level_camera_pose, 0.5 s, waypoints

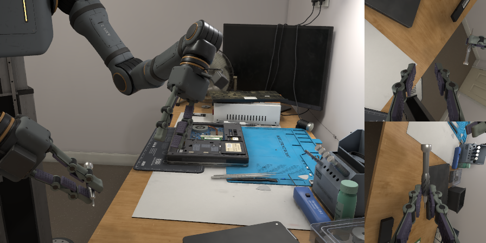R -153 268 494, 68 68 29, 68 -73 13, 13. L -24 241 664, -32 83 -46, -65 -54 -53, 38. Camera 427, 0 30 95, 100 0 0
R462567373568568529568427513013 L494560416468583454435446447038

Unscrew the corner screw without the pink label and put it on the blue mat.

R462567373568568529568427513000 L470557389448572454433432470038
